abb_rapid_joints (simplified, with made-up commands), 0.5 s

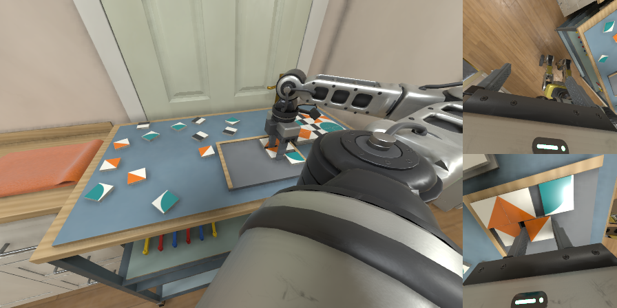R joints 89 121 -87 128 -88 91 -42, 203 -471 42, 0 0 -100, -76 65 0, 47. L joints -8 146 36 74 144 -115 21, 344 299 418, 0 0 -100, 0 -100 0, 110. Torso joints 387. Base. Head -54 41. Camera 90 -68 368, 44 -61 -65, -81 -59 0
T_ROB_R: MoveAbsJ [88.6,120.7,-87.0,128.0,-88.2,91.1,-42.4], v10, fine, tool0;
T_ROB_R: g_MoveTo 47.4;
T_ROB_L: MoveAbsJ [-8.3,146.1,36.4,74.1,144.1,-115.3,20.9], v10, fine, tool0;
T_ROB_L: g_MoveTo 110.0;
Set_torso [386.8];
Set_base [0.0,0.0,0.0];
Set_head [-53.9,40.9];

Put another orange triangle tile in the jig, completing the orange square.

T_ROB_R: MoveAbsJ [89.3,120.3,-86.4,126.9,-87.6,92.3,-43.2], v20, fine, tool0;
T_ROB_R: g_MoveTo 62.4;
T_ROB_L: MoveAbsJ [-8.3,146.1,36.4,74.1,144.1,-115.2,20.9], v10, fine, tool0;
Set_base [-0.1,0.0,0.0];
